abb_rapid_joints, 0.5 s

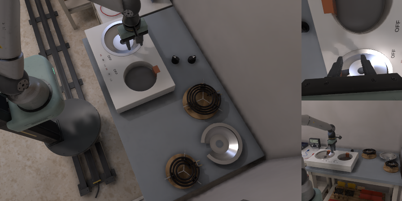R joints -41 34 -58 101 31 63 63, 541 -15 104, 0 -1 -100, -100 0 0, 45. Torso joints 405. Base. Camera 390 -532 868, 13 31 -94, 91 -41 -1
MoveAbsJ [-40.7,33.7,-57.7,100.8,31.3,63.3,62.7], vmax, fine, tool0;
g_MoveTo 45.5;
Set_torso [404.6];
Set_base [0.0,0.0,0.0];

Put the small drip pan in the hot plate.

MoveAbsJ [-40.7,33.6,-57.7,100.9,31.3,63.3,62.7], vmax, fine, tool0;
Set_base [-0.5,-138.8,0.1];
